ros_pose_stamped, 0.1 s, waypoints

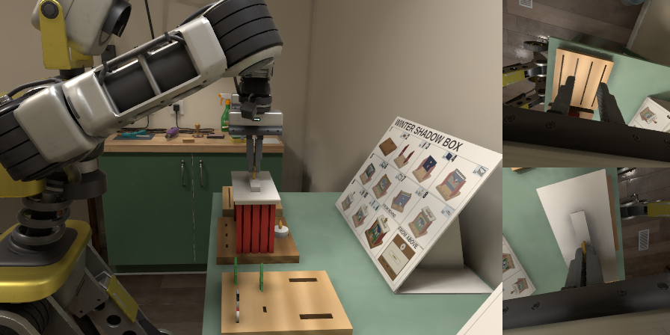R 380 39 182, 0 0 -100, -100 7 0, 4. L 414 335 190, 0 0 -100, 100 -6 0, 34. Base. Camera 260 -723 409, 14 95 -29, 99 -14 2
right_pose: {position: {x: 0.3802, y: 0.0394, z: 0.1823}, orientation: {x: 0.682, y: -0.732, z: 0.001, w: 0.001}}
right_gripper: {position: 0.0036}
left_pose: {position: {x: 0.4140, y: 0.3355, z: 0.1900}, orientation: {x: -0.729, y: -0.684, z: -0.001, w: 0.001}}
left_gripper: {position: 0.0341}
base: {forward: 0.0000, left: 0.0000, turn_left: 0.000}

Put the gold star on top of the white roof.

right_pose: {position: {x: 0.3801, y: 0.0397, z: 0.1812}, orientation: {x: 0.684, y: -0.730, z: 0.000, w: 0.001}}
right_gripper: {position: 0.0196}
left_pose: {position: {x: 0.4146, y: 0.3355, z: 0.1894}, orientation: {x: -0.729, y: -0.684, z: 0.001, w: 0.009}}
base: {forward: -0.0007, left: 0.0000, turn_left: 0.000}
